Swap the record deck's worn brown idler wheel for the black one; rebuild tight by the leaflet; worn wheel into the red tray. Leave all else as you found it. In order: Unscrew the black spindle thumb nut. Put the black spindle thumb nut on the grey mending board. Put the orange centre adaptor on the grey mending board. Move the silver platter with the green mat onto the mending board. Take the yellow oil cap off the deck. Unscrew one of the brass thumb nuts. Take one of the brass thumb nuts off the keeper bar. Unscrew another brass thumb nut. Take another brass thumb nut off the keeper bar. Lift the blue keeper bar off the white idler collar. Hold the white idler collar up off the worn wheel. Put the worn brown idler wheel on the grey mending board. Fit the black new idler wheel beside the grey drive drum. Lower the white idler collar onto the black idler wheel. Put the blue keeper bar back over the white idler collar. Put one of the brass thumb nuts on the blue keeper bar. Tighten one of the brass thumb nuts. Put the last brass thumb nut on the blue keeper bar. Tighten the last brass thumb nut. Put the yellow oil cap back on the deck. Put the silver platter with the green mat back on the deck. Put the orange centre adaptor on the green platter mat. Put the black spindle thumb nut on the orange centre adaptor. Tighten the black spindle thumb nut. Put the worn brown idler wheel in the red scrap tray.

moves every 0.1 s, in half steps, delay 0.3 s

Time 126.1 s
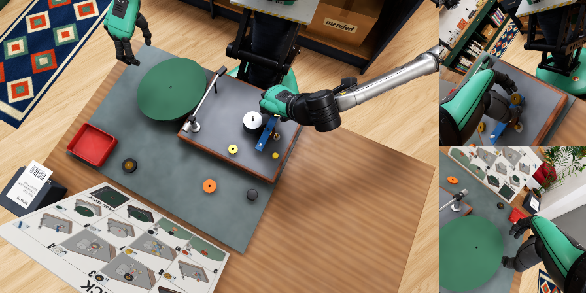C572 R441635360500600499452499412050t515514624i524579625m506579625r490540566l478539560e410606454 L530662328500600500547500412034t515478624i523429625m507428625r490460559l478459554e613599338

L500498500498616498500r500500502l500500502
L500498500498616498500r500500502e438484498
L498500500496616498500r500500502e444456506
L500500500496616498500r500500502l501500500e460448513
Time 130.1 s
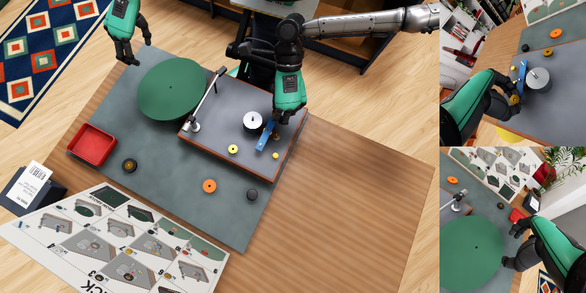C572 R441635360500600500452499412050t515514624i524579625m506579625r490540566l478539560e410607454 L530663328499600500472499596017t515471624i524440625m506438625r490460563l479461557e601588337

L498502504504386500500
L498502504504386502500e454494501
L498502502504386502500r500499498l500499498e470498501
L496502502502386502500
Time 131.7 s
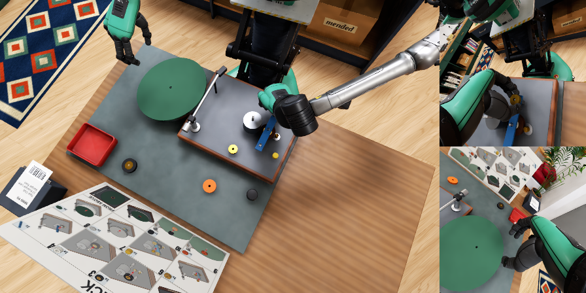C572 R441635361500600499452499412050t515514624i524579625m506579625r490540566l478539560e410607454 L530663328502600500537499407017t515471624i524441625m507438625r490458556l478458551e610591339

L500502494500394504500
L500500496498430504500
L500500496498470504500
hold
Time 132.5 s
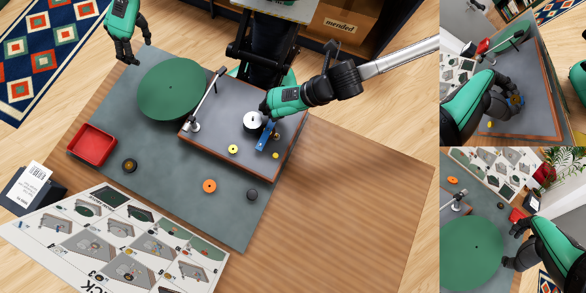C572 R441635361500600499452499412050t515514624i524579625m506579625r490540566l478539560e410607454 L530663328501600500599499483017t515471624i524441625m507438625r490458556l478458551e630594349

L502498494500528500500r500501500
L502498494500548500500t500502500i500499500m500499500
L500496496498568500500t500503500i500499500m500498500
L500498500498592500500t500505500i500496500m500494500r500500501l500500501
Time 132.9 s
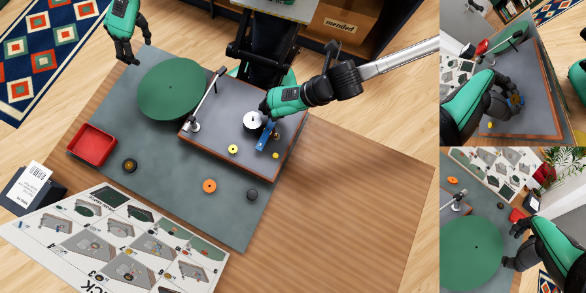C572 R441635361500600499452499412050t515514624i524579625m506579625r490540566l478539560e410607454 L530663328501600500597499477020t515472624i524439625m507437626r490458556l478458551e629597348

L500498500500608500500i500492499m500493500r500500503l500501503
L500500500500614500500t500502500i499492499m500495500r500501503l501503504
L498500500500616500500i499496500r500501507l500501504e403494461
L498500502498616498500r500501505l500500502
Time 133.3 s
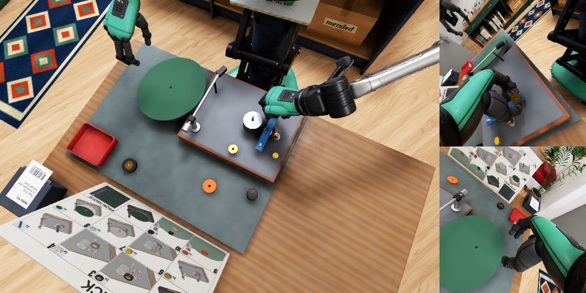C572 R441634360500600499452499412050t515514624i524579625m506579625r490540566l478539560e410606454 L530662328501600499572499430028t515476624i524434626m507432626r490458557l478458551e618598340

L498498502498616498500r500500504l501500502e401484477
L498500502498616498500i500501500r500500502l501500502
L498498500498616498500r500500502
L500498500498616498500l500500502e436482498
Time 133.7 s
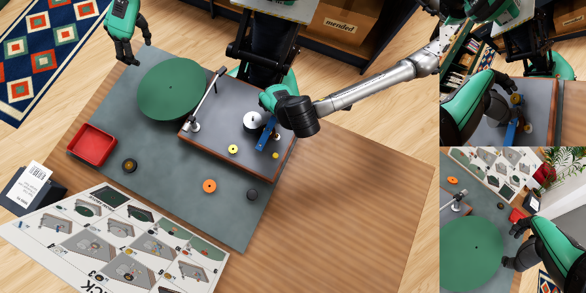C572 R441635360499600499452499412050t515514624i524579625m506579625r490540566l478539560e410606454 L530662328499600499497499400034t515477624i523428625m507429626r490460563l478460556e599596334

L500500500498618498500r500500501e446464506
L500498500496618498500e456448513
L500498500496616500500l500500501
L500498500496616500500e494464512
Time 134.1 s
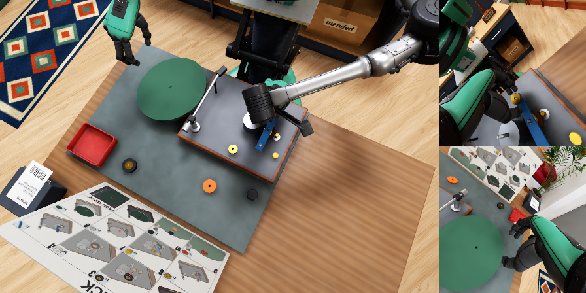C572 R441635360500600500452499412050t515514624i524579625m506579625r490540566l478539560e410606454 L530662328499600501425500434033t515477624i523429625m507429626r490460566l478460558e585592333

L500500500498616498500
L500498500498616498500
L500498500498616500500
L500498500498616500500
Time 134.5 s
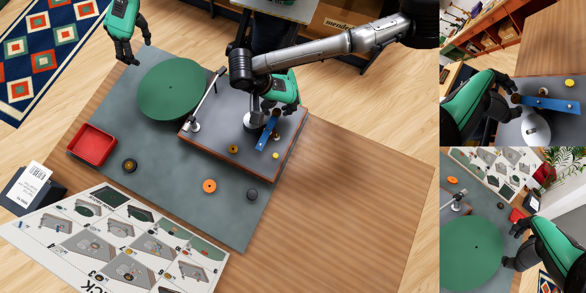C572 R441635360500600500452499412050t515514624i524579625m506579625r490540566l478539560e410606454 L530662328499600500401499512033t515477624i523429625m507429626r490460566l478460559e584585336

L500498502498616500500
L502498500498616500500
L502498500498616502500
L502500500498616502500
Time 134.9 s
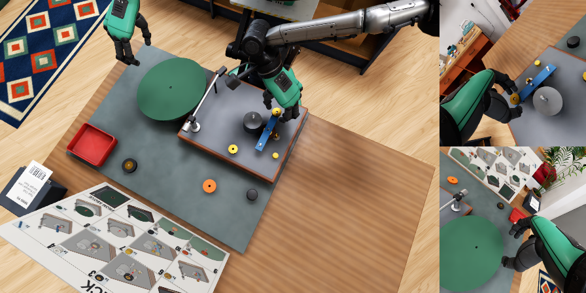C572 R441635360500600499452499412050t515514624i524579625m506579625r490540566l478539560e410606454 L530662328500600501433499575033t515477624i523429625m507429626r490460566l478460559e592583337

L502502500498614502500
L502504500498610502500
L502504500498604502500
L500500498498572502500
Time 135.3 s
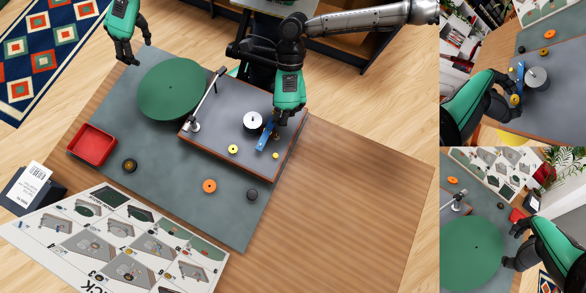C572 R441635360500600499452499412050t515514624i524579625m506579625r490540566l478539560e410606454 L530662328501600501510499599033t515477624i523429625m507429626r490460566l478460559e613586342

L500498498498532504500
hold
hold
L500500500502496500500t500499500i500502500m500502500
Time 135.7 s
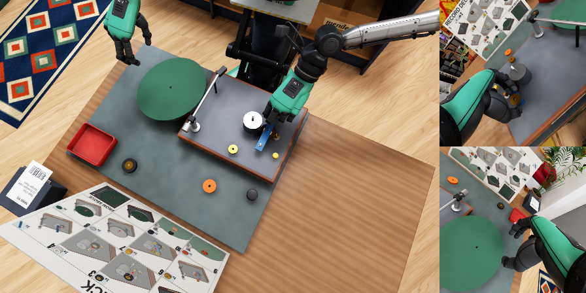C572 R441635360500600499452499412050t515514624i524579625m506579625r490540566l478539560e410606454 L530663328501600499573500568033t515477624i523429625m507429626r490460566l478460559e632595351

L500502498504494500500t500495500i500505500m500506500
L500500498502492500500i500505500e498504496
L500500500500490500500t500496500i500505500m500506500e500508496
L500498502500486500500t500501500i500505500m500506500e496506494
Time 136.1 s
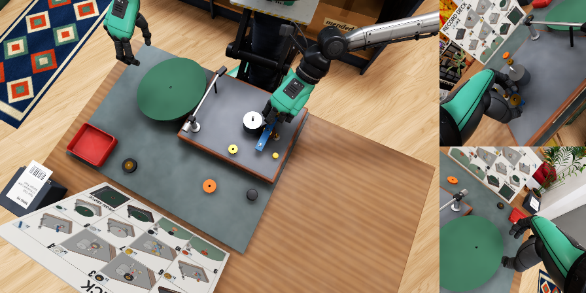C572 R441635360500600499452499412050t515514624i524579625m506579625r490540566l478539560e410606454 L530663328500600500573500568032t515477624i523430625m507430626r490460566l478460559e632595351

L500498500500482500500i500505500m500506500
L500498500500474500500i500506500m500503500
L500500500502464500500t500499500i500501500m500502499
L500500502502450500500t501493499i499503499m500504498r500500499
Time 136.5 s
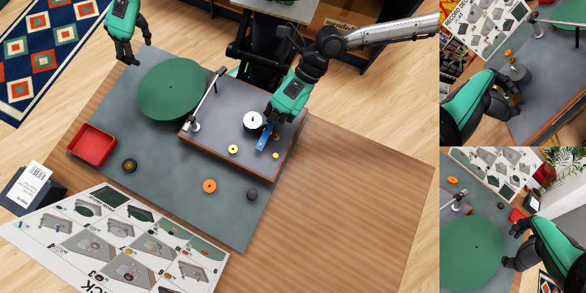C572 R441634360500600499452499412050t515514624i524579625m506579625r490540566l478539560e410606454 L530663328500600501567499574022t515474624i524437626m507437626r490460566l478460559e631596350

L500500502502436500500t501488497i499505498m499506497r500500497l501500498e443472468
L500500502500416500500t502486497i499507498m499507497
L498500502500398500500t502485496i499507497m499508496r500500497l501499497
L496500502502388500500t502484496i499508497r500500497e379466460
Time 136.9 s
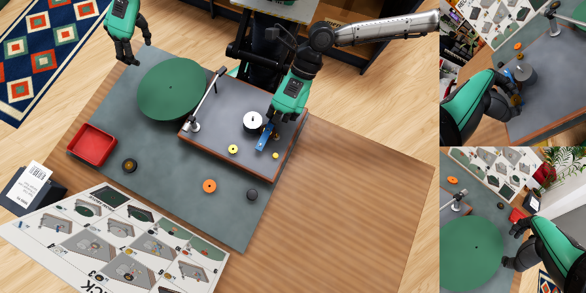C572 R441635360500600500452499412050t515514624i524579625m506579625r490540566l478539560e410606454 L530663328500600501547499588020t514474624i524439626m507439626r490460566l478460559e626594347

L496500502502386500500l500500498
L498498502502386498500t504485496m500508497r500500497l500500498e395490477
L498500502502386498500l500500498e406492487
L496500502502386500500e418478499
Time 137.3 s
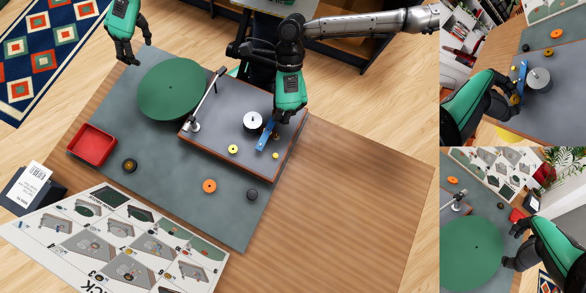C572 R441635360499600500452499412050t515514624i524579625m506579625r490540566l478539560e410606454 L530663328498600501482499598018t513472624i524439625m506440625r490460562l479460556e607588338

L496500502502386500500m500509496r500499497l500499498e436488500
L496500500504386500500
L496502500504384502500
L496502498502384502500i498509497r500499499l500499498e494520494
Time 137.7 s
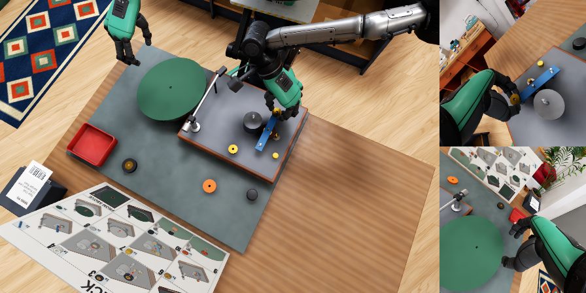C572 R441635360500600500452499412050t515514624i524579625m506579625r490540566l478539560e410607454 L531663328499600499416500554017t513471624i524439625m506439625r490460559l479460554e588585336

L498502498502386502500
L498500498502386502500
L498500498502386502500r499499499
L498502496502384502500
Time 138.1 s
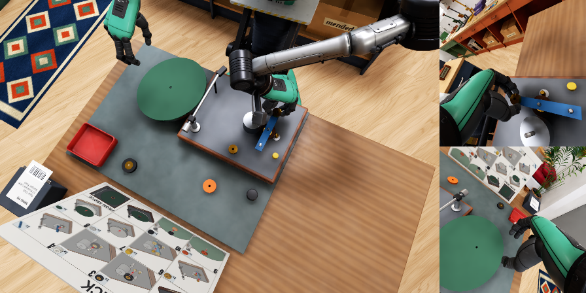C572 R441635361500600499452499412050t515514624i524579625m506579625r490540566l478539560e410607454 L530663328500600499406500467017t514471624i524439625m506439625r490459557l478458551e583589334

L498502496502384504500
L500502496500384504500
L500500496500386502500
L500500496502384502500
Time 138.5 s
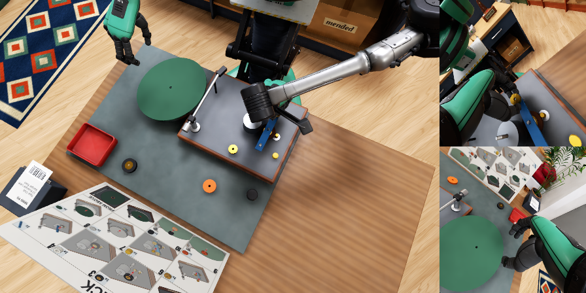C572 R441635361500600499452499412050t515514624i524579625m506579625r490540566l478539560e410607454 L530663328501600499450500414017t515471624i524439625m506440625r490458556l478458551e589592334

L502502494502384504500e595500533
L502502496500384504500
L502502496500386504500e596508547
L502502496500388504500e592522549
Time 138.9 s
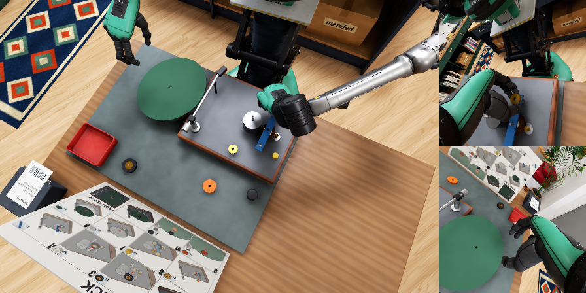C572 R441635360500600499452499412050t515514624i524579625m506579625r490540566l478539560e410607454 L530663328502600500538499407017t515471624i524439625m506440625r489458556l478458550e610594338

L502500496500394504500
L502500498500428504500
hold
hold
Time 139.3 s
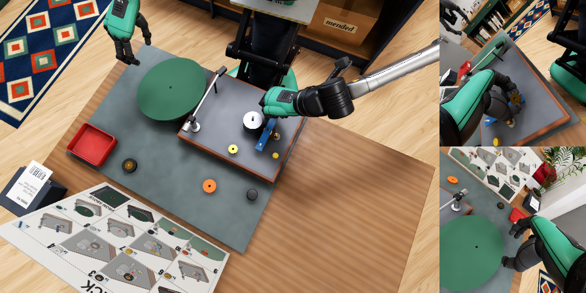C572 R441635361500600499452499412050t515514624i524579625m506579625r490540566l478539560e410606454 L530663328502600500593498462017t515471624i524439625m506440625r489458556l478458550e628595347

L500500498
Lt502488497i499507498m499506498
Lt501495499i499503499m500502499
L502500498500504500500t500501500i500499500m500499500
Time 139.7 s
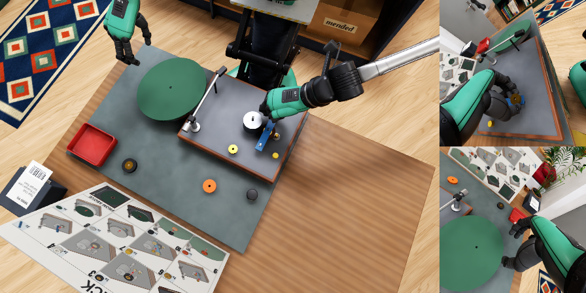C572 R441635360500600499452499412050t515514624i524579625m506579625r490540566l478539560e410606454 L530663328501600501599499484017t515471624i524439625m506440625r489458556l478458550e630595349

L502500498500512500500t500501500i500499500e496512494
L500498498500524500500t500502500i500499500m500499500
L500496500498546500500t500502500i500498500m500498500
L500496500498568500500t500505500i500494500m500494500r500500501l500500501
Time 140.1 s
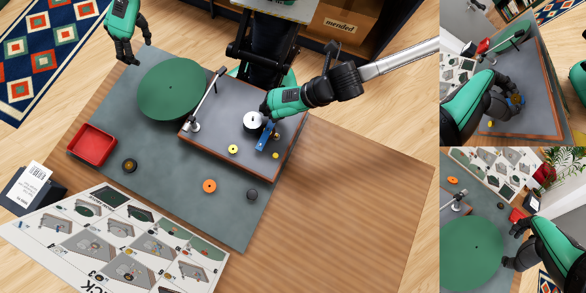C572 R441635361500600499452499412050t515514624i524579625m506579625r490540566l478539560e410606454 L530663328501600501598499481020t515472624i524437626m506438625r489458556l478458550e630596349

L500498502500588498500i500493499m500492500r500500503l500502503
L500498500500604498500t500502500r500501503l501503504
L498500500498614498500i500498500r500502506l501501503
L498500502498618500500r500500504l501502503
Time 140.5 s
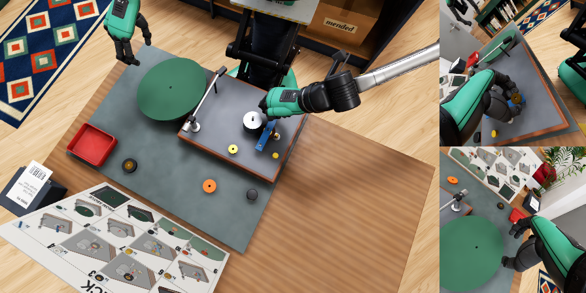C572 R441634360500600499452499412050t515514624i524579625m506579625r490540566l478539560e410606454 L530662328501600500585499447028t515476624i524432626m506434625r489458556l478458551e622597343

L498500502500618498500r500500504l501502503e403492469
L500500502500616498500i500501500l501501503e401482477
L500500502498616498500r500500502
L500498500496616498500r500500502
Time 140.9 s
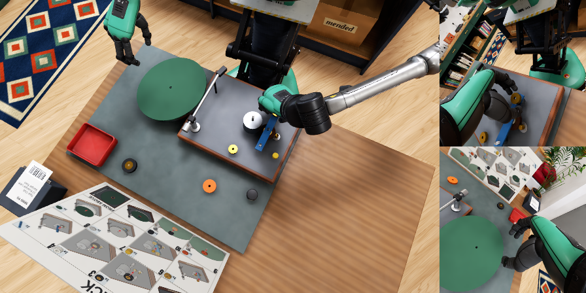C572 R441635360500600499452499412050t515514624i524579625m506579625r490540566l478539560e410606454 L530662328500600499530499405033t515477624i524428625m506429625r490459562l478460555e608598336

L500498500496616498500l500500501e440484498
L500500500496616498500r500501501l500500501e446462506
L500500500496616498500r500501501e458448513
L500498500496618498500l500499501
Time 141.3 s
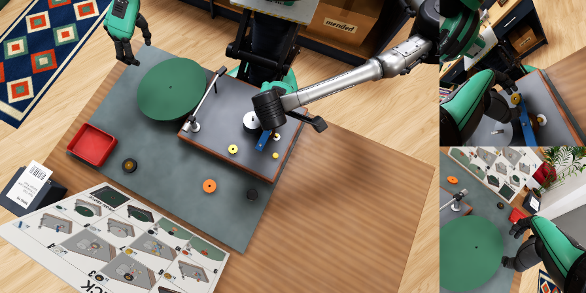C572 R441635360500600500452499412050t515514624i524579625m506579625r490540566l478539560e410607454 L530662328499600500442499419033t515477624i524429625m506429625r490459565l479461558e589595333

L500498500496618498500e491452516
L500496500496616498500e503446520
L500498500496616498500
L500500500498616500500
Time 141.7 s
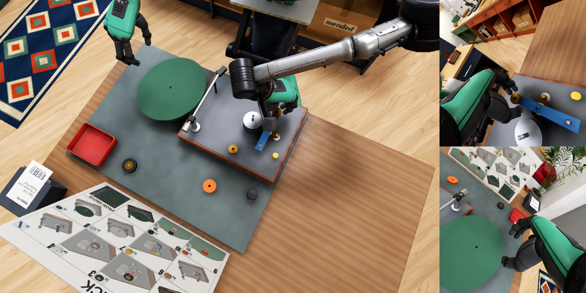C572 R441635361500600500452499412050t515514624i524579625m506579625r490540566l478539560e410607454 L530662328499600500401499489033t515477624i524429625m506429625r490460566l478461559e583586335

L500498500498616500500
L502498500498616500500
L500498500498616500500
L500498500498616500500
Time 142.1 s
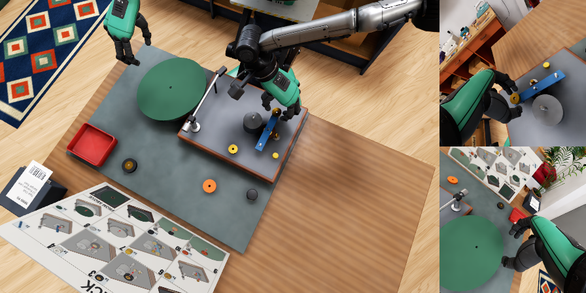C572 R441635361500600499452499412050t515514624i524579625m506579625r490540566l478539560e410606454 L530662328499600501425499566033t515477624i524429625m506429625r490460566l478461560e591580338

L500500500498616502500e627548528
L502502500498614502500e633572536
L504504500498610502500
L504504498498606502500
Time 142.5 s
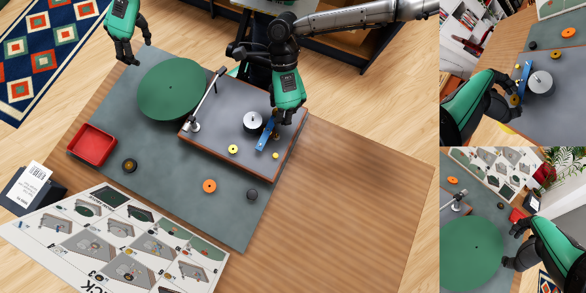C572 R441635360500600499452499412050t515514624i524579625m506579625r490540566l478539560e410606454 L530662328500600501498499600033t515477624i524429625m506429625r490460566l478461560e612584342

L500500498498576502500
L500498498498536504500
hold
hold
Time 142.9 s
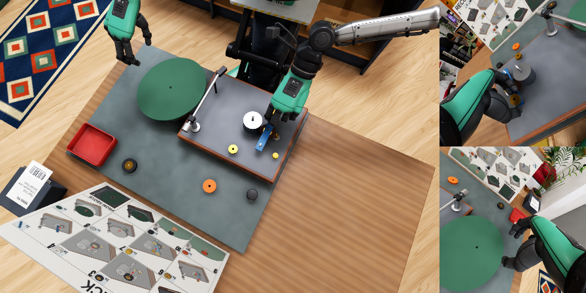C572 R441635360500600499452499412050t515514624i524579625m506579625r490540566l478539560e410606454 L530663328501600501562498579033t515477624i524429625m506429625r490460566l478461560e629593349

L500500500500496500500i500501500m500501500
L500500500500494500500t500496500i500505500m500505500
L500500500500492500500e496504496
L500500500500490500500i500505500m500505500e500508496
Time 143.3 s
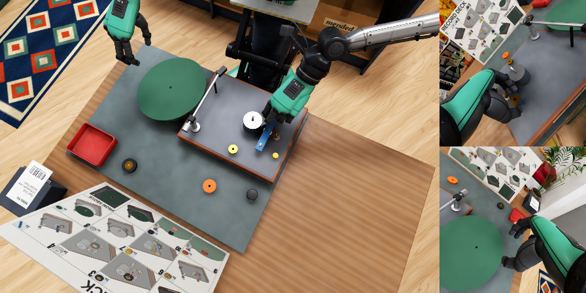C572 R441635360500600499452499412050t515514624i524579625m506579625r490540566l478539560e410606454 L530663328500600501573500568033t515477624i524429625m506429625r490460566l478461560e632596351

L500498500500486500500t500502500i500505500m500505500e496506494
L500498500500482500500t500502500i500505500m500505500
L500498500500474500500i500505500m500505500
L500500500500464500500i500505500m500505500
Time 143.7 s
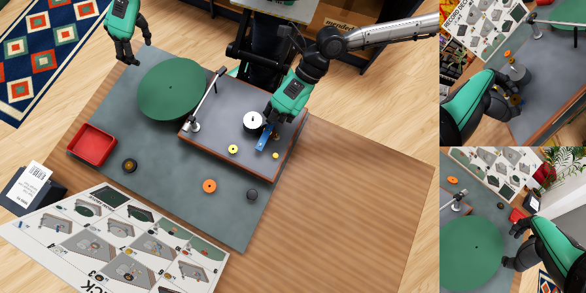C572 R441635360500600499452499412050t515514624i524579625m506579625r490540566l478539560e410606454 L530663328500600500570500571025t515474624i524434625m506434625r490460566l478461560e632596350

L500500502500450500500t500499500i499501500m500501499
L500500502502436500500t500494499i499502499m500503498r500500499l501500499
L500500502502416500500t501488498i499504498m500506497r500500497l501500497e415462459
L500500502502398500500t501484496i499508497m499509496
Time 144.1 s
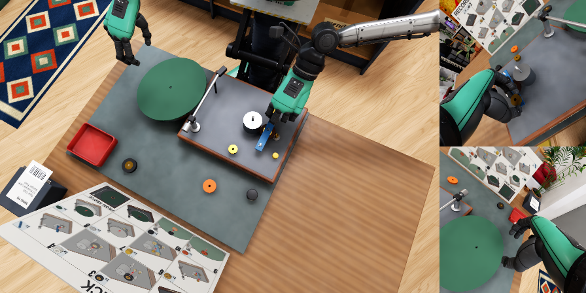C572 R441635360500600499452499412050t515514624i524579625m506579625r490540566l478539560e410606454 L530662327500600500552500585022t515476624i524440626m506439626r490460566l478461560e626595347

L500500504502388500500m499509496r500500497l501500497e379470460
L498500504502386500500t502485496i498509497m499511496r500500497l501500498e383476470
L498498502502386498500l500500498
L498498504504386498500r500500497l500500498e408486489
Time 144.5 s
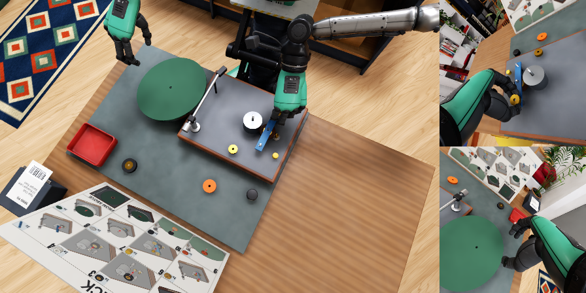C572 R441635360500600500452499412050t515514624i524579625m506579625r490540566l478539560e410607454 L530663327499600501502499600018t515472624i524440625m506438625r490460564l479461557e613590340

L498498504504386500500l500500498e418482499
L498498504502386500500r500499497l500499498e438484502
L496498504502386502500e452488504
L496498502502386502500
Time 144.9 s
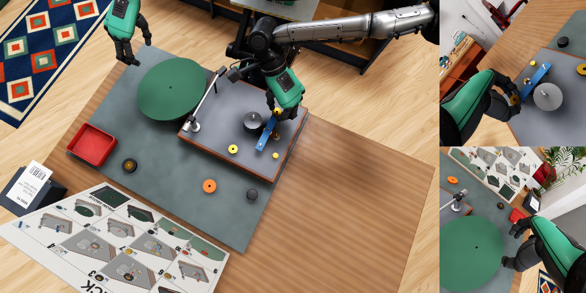C572 R441635360499600500452499412050t515514624i524579625m506579625r490540566l478539560e410606454 L530662327500600500428500570017t515471624i524440625m506439626r490460561l479460555e592586336

L496498502502386502500t501486496i498510497r500499498l500499498e492512496
L496498500502386502500
L496498500502386504500
L496498500502384504500r500498499
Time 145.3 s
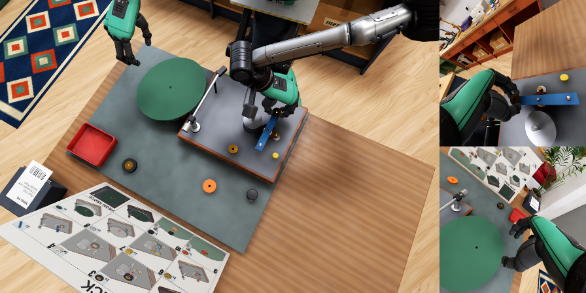C572 R441635360499600499452499412050t515514624i524579625m506579625r490540566l478539560e410606454 L531662328500600499401500486017t516471624i524440625m506439626r490459558l478459552e582585336

L498498498502384504500
L498498498502384504500
L498498496500386504500
L498498496500386504500
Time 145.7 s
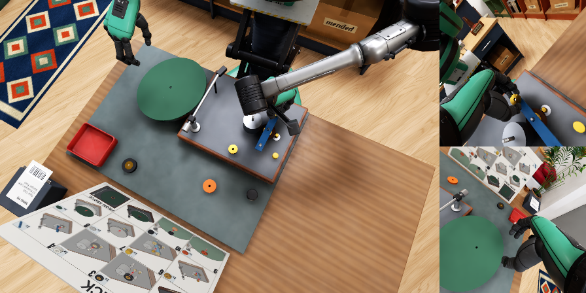C572 R441634360500600499452499412050t515514624i524579625m506579625r490540566l478539560e410607454 L530662328501600499442500419017t516471624i525440626m506440626r490458556l478459551e588589334

L498498496500384504500e593498525
L500498496500384504500e599502533
L500498496500386504500e603516539
L502498496500386504500e603530545
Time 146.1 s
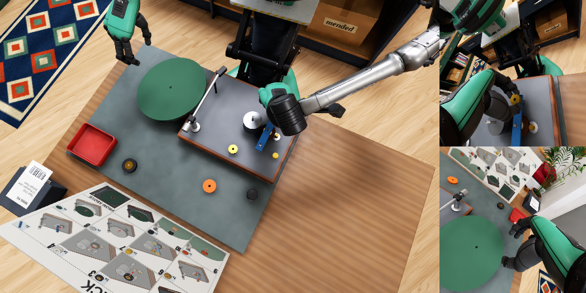C572 R441635361500600499452499412050t515514624i524579625m506579625r490540566l478539560e410607454 L530662328502600499518499402016t516471624i525440625m506440626r490457556l478459551e605590337

L502498496500386504500e596536549
L502496496500394504500e578528548
L500490496500430504500t499486496
L500484496498470504500
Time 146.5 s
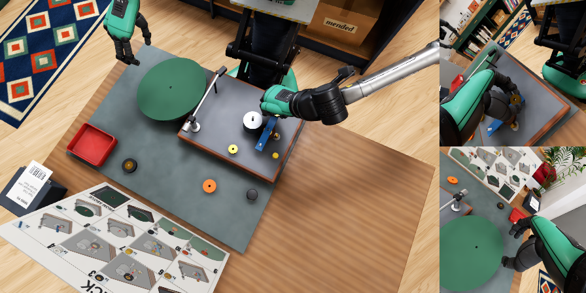C572 R441635361500600499452499412050t515514624i524579625m506579625r490540566l478539560e410606454 L530662328502600500584499446016t516471624i525440625m506440626r490457556l478459551e625595345

L502482498
L502482498
L500482498
L500482500
